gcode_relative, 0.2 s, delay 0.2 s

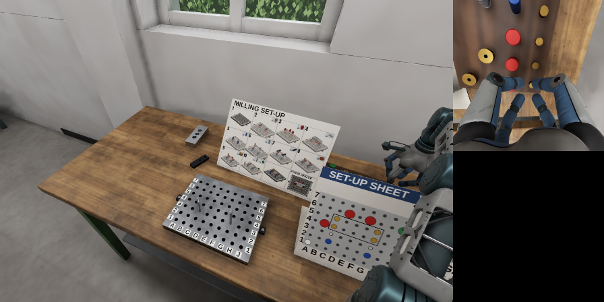R 724 -177 956, 7 0 -100, 74 -67 5, 29, tips 0 -25 156, 22 0 157, 0 23 156, -24 0 157. Base. Head 24 43. Camera 15 197 1552, 67 30 -68, 41 -91 0

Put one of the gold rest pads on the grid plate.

G91 G1 X5.7 Y-6.1 Z-12.9 A0.0 B0.2 C-0.4 S27.0
